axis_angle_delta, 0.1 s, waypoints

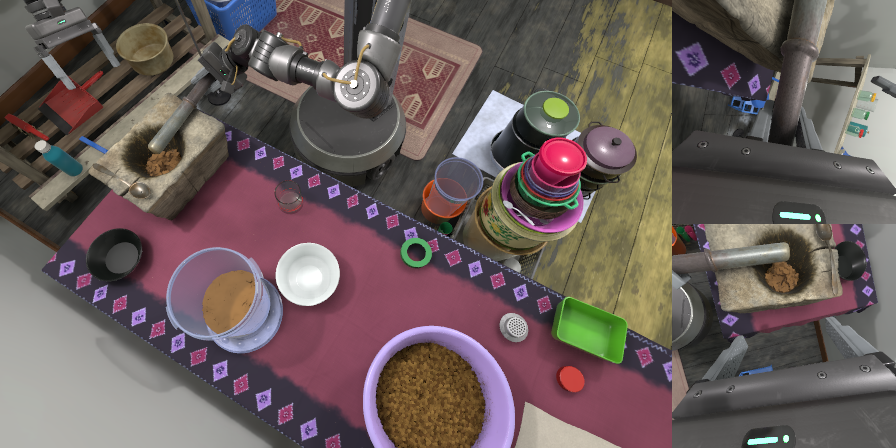R 758 -105 957, 10 51 -85, 93 27 27, 110. L 561 -5 850, 59 -53 -61, 25 -59 77, 29. Base. Camera 752 748 1614, -23 -26 -94, -74 67 0

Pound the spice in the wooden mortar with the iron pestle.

right position: 0.0 0.0 0.0
left position: 1.5 -1.6 -0.1; rotation: 0.03 -0.05 1.00 17.2; gripper: 1.9
base: 0.0 0.0 0.0
